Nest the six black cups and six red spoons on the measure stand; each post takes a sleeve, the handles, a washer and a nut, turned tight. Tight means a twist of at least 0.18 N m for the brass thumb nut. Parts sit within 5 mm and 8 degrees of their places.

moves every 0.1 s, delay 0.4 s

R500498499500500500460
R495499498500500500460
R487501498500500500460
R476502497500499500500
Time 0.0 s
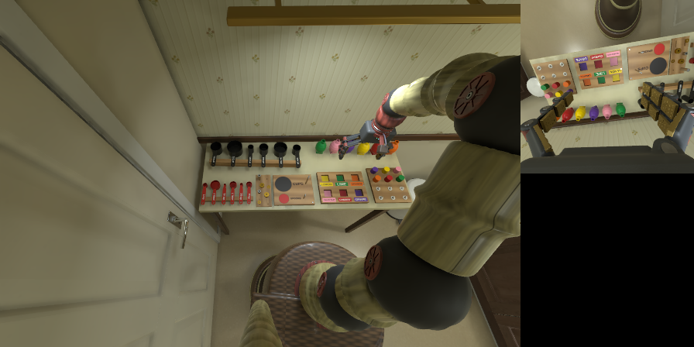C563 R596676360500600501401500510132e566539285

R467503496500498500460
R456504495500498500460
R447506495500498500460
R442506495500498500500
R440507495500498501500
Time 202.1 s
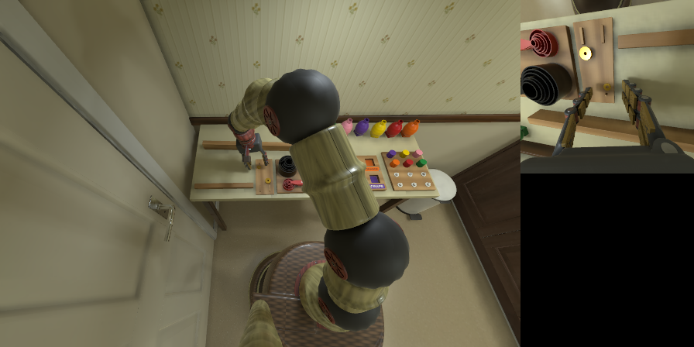C563 R496704369519598500402519499059e516559305

hold
hold
R501503498
R500509498
R500511498
R501509499
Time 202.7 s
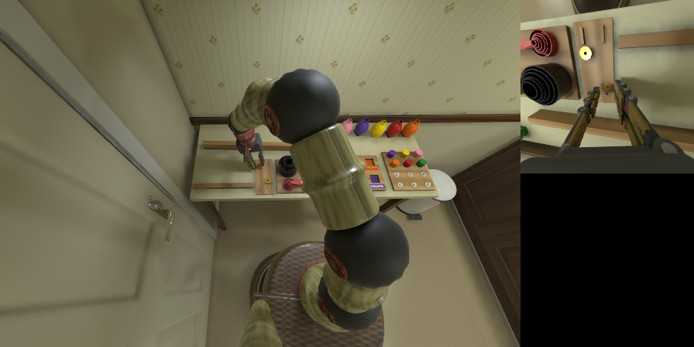C563 R496704369519598500402519499031e516559305

R501507499
R501505499
hold
hold
hold
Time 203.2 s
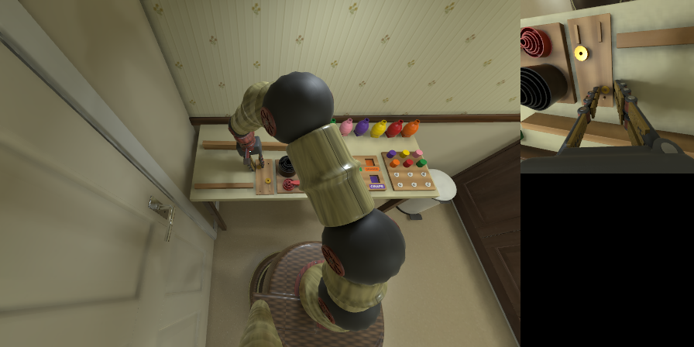C563 R496709369519598500402519499031e515562307

R500500498
R499499498
R498499498
R497499499
R497499499
R497499499
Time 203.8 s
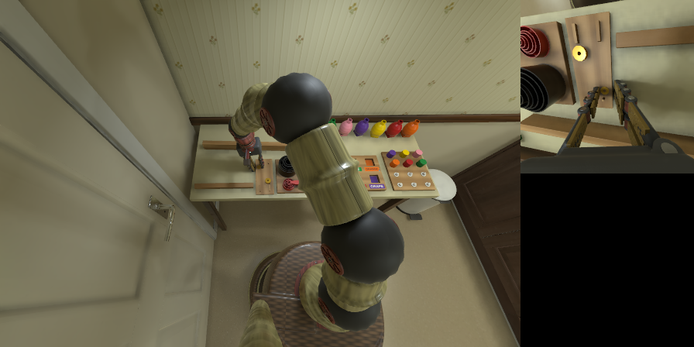C563 R496710369519598500402519499031e514563308

R497499498
R497499498
R497499499
R497499499
hold
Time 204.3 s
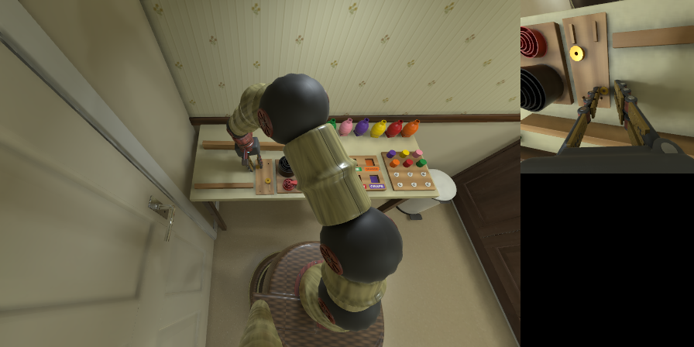C563 R494710369519598500402519499031e514563308

hold
hold
R502497499
R504495499
R506494499
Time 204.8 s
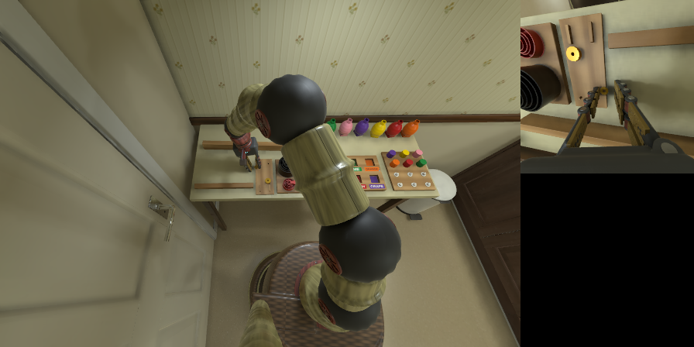C563 R493710369519598500402519499031e513563308

R506495499
hold
hold
R501498499500500500491
hold
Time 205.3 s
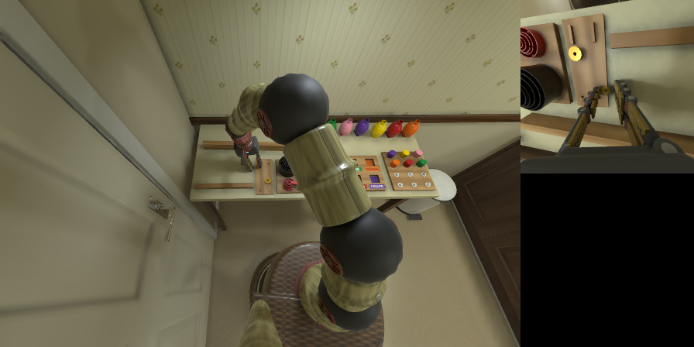C563 R494709369519598500402519499031e514562307

hold
hold
hold
hold
hold
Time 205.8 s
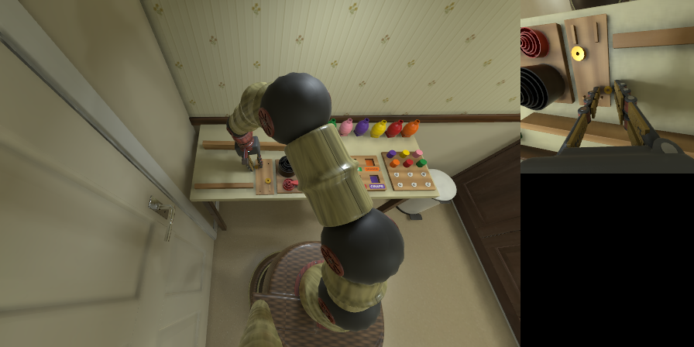C563 R494708369519598500402519499028e514562307

hold
R500501499501500499500
R499503499501500498500
R500503499500500498500
R500500499
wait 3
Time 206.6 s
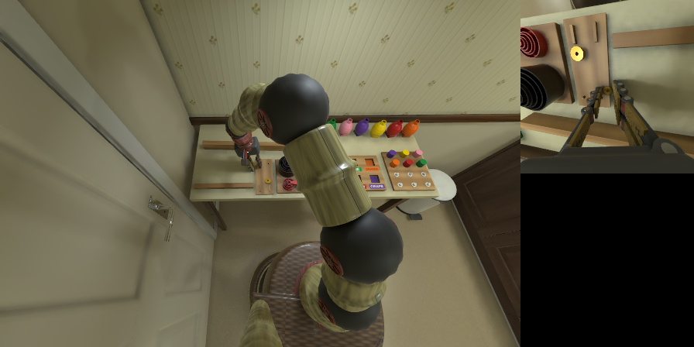C563 R494709369520598501402520499022e513563307

R501499499500499498500
R500500499500499496500
hold
hold
hold
R502499499500500500492
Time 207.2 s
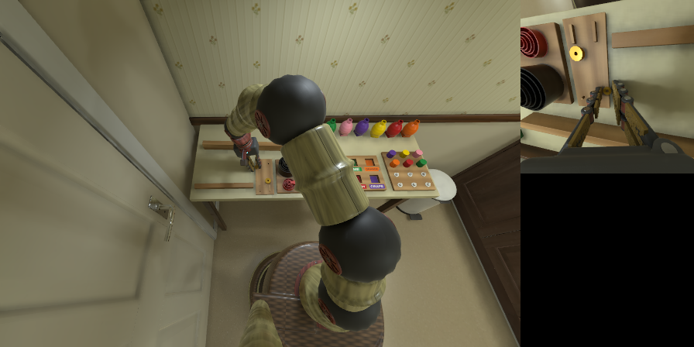C563 R494710369522598500403522499022e512564308

hold
hold
hold
hold
hold
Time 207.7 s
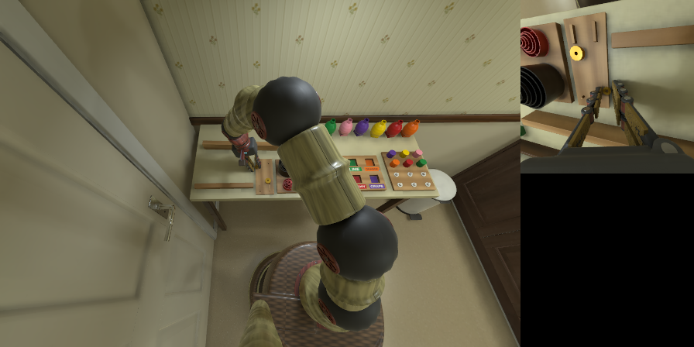C563 R494710369525597500403525498022e511564308

hold
hold
R501497499
R501494499
R501492499
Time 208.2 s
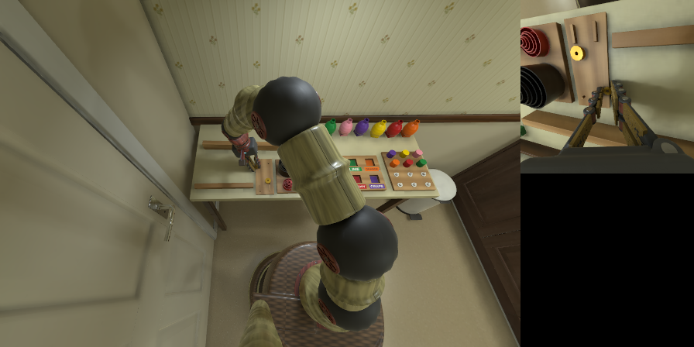C563 R494710369525597500403525498016e511564308

R501492499
hold
hold
hold
R501491499
R501483499
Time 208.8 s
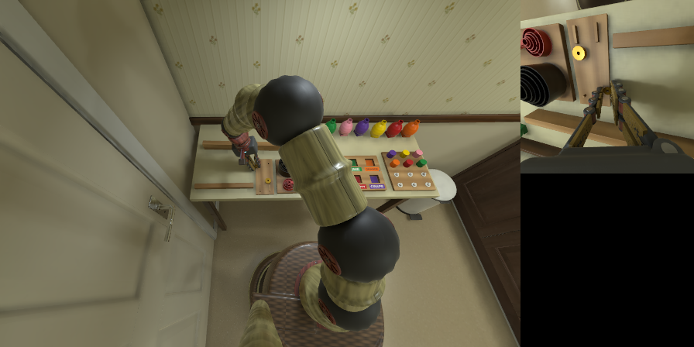C563 R494708369525597500403525498016e512563307

R501472499
R501465498
R506459498
R514460495
R527471490
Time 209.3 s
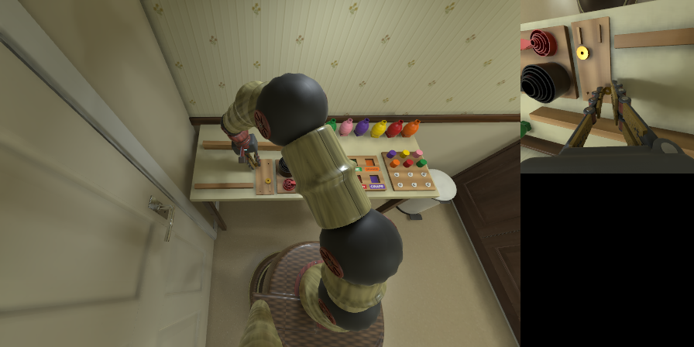C563 R494705369525597500403525498016e513561306

R538484486
R545494484
R545497485
R545499484
R545499483
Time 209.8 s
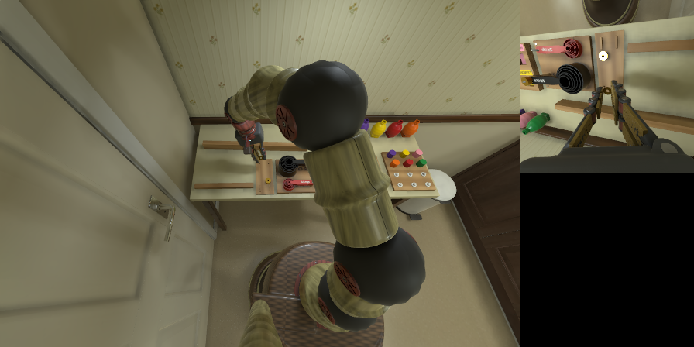C563 R502686366525597501403525498016e520550297

R546498483
R546498483
R545498484500500500500
R544498485
R541498486
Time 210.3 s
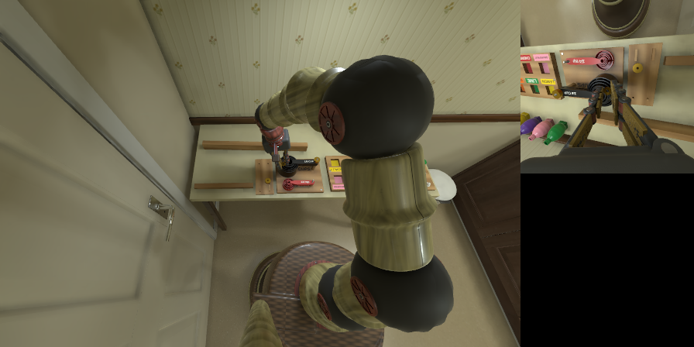C563 R525686358524597501403524498016e531544290

R535499487
R520500492
hold
hold
R500494499500500504540
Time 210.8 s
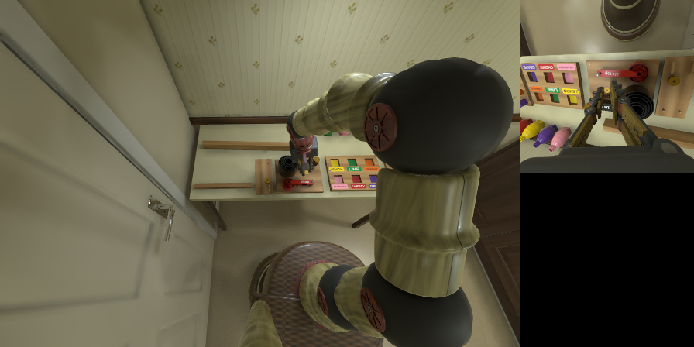C563 R547686351524597501403524498014e541540283

R501489498500500508540
R502486498500500508540
R501489498500500506540
R500494499500500504540
R500498500500500502540
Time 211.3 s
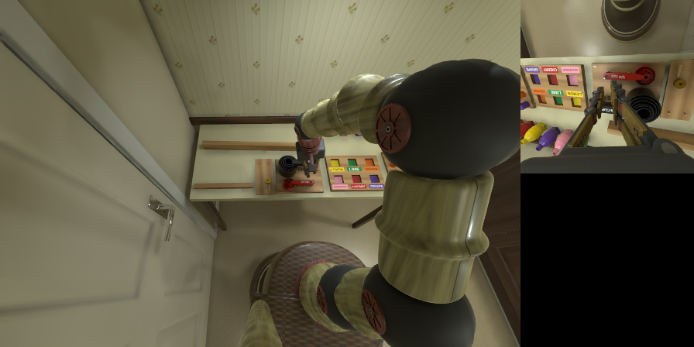C563 R551685350521598501402521498014e544539281

R500499500500500500540
R501498499500500500540
R501498498500500500540
R501498498500500500538
hold
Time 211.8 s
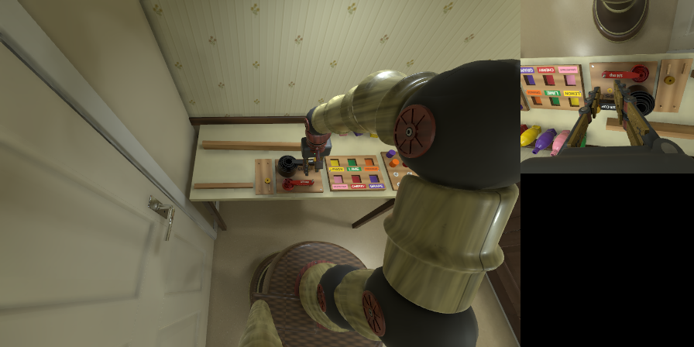C563 R550682350513599501401513498033e546537278

R501499499
hold
hold
hold
R502498500500489500500
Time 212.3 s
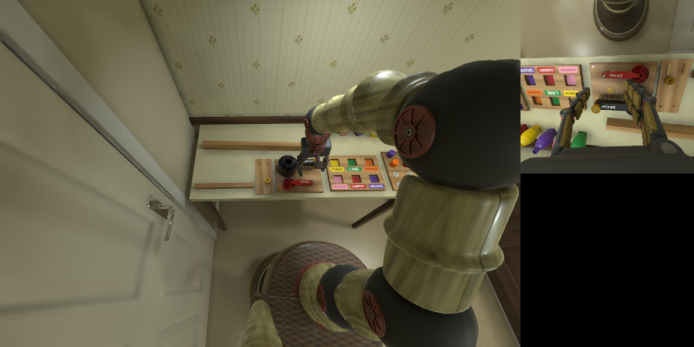C563 R550682350513599501401513498073e546537278

R504498501500477500500
R505498502500469500500
R505499502500464501500
R504499503500462501500
R505498503500462500500
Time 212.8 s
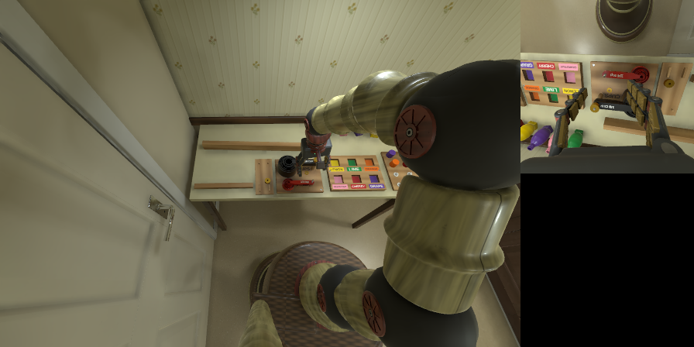C563 R551682350513599501401513492084e546537278

R505498503501462500500
R504498502500462501500
R505499502500462500500
R505499503500461500500
R505499503500461500500
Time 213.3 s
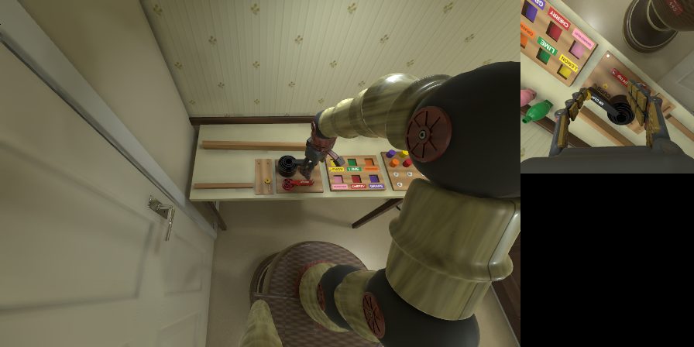C563 R553682352509599509430513429084e548536276

R505498502500462501500
R504498502501462501500
R504498502501462500500
R505499502500461500500
R505499502500461500500
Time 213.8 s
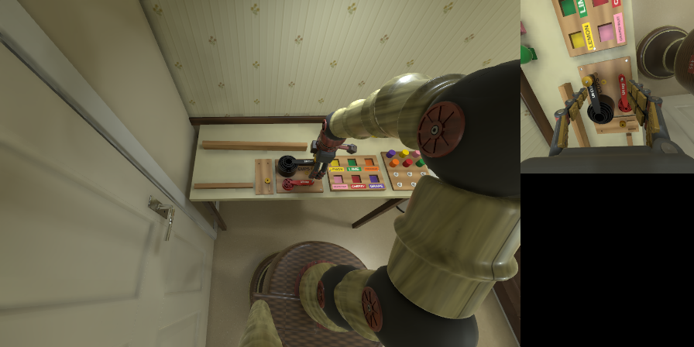C563 R555682354501599513493513401084e550535276

R505499503500462501500
R504499502500464501500
R503499500500475500500
R502498499500486500500
R501498499501492500500
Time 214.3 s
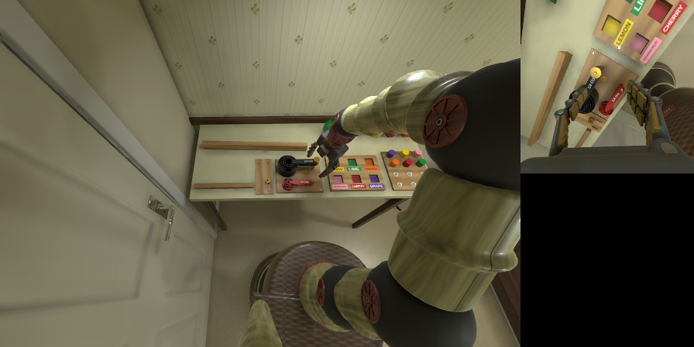C563 R557682356492599511558513420084e553536278

R502498500501494500500
R502499499500494500500
R501499500500494500500
R501499500500494500500
R501497500500494500500
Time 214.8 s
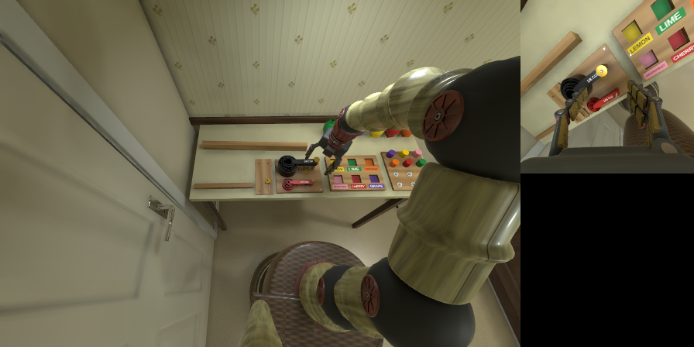C563 R558682356489599508582514445084e554538280

R501497499500493500500
R501499499500494500500
R501500499500496500500
R501498500500497501500
R501497500500496501500
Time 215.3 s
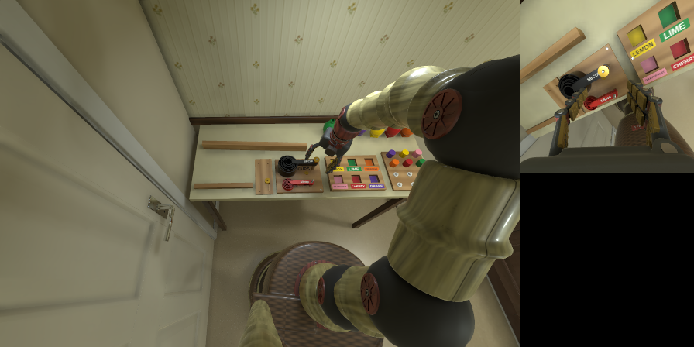C563 R558682357488599506587513453084e555538281

R501498500501495500500
R501500498501496500500
hold
R501501498500499501500
hold
